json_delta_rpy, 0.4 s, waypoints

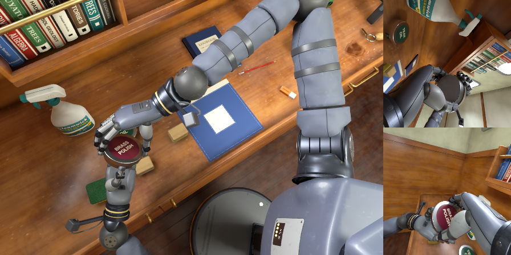R 515 -130 270, 17 59 -79, 90 23 37, 85, tips 15 -2 125, 20 97 125, 4 99 125, -13 94 122, -27 95 107. L 523 -121 253, -21 -51 84, -39 83 41, 76, tips 15 -4 125, 21 -94 125, 3 -95 125, -12 -90 121, -28 -102 104. Camera 364 0 868, 1 -35 -94, -98 -21 6

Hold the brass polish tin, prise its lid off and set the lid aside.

{"right": {"position": {"x": -2.5, "y": -3.0, "z": 6.2}, "rotation": {"roll": 0.0, "pitch": 0.0, "yaw": 0.1}, "grip": 0.73, "thumb": {"thumb_x": 1.2, "thumb_y": 55.4, "thumb_z": -8.8}, "index": {"index_x": -1.2, "index_y": -34.6, "index_z": -0.9}, "middle": {"middle_x": 0.6, "middle_y": -18.8, "middle_z": -1.1}, "ring": {"ring_x": 1.7, "ring_y": -9.8, "ring_z": 0.5}, "little": {"little_x": 0.1, "little_y": 0.1, "little_z": 0.2}}, "left": {"position": {"x": -0.1, "y": -0.2, "z": -0.1}, "grip": 0.63, "thumb": {"thumb_x": 3.9, "thumb_y": -54.1, "thumb_z": -14.1}, "index": {"index_x": -1.6, "index_y": 33.8, "index_z": -3.0}, "middle": {"middle_x": 1.0, "middle_y": 20.0, "middle_z": -2.0}, "ring": {"ring_x": 0.0, "ring_y": 8.0, "ring_z": 0.0}, "little": {"little_x": 0.5, "little_y": 7.9, "little_z": 4.0}}}
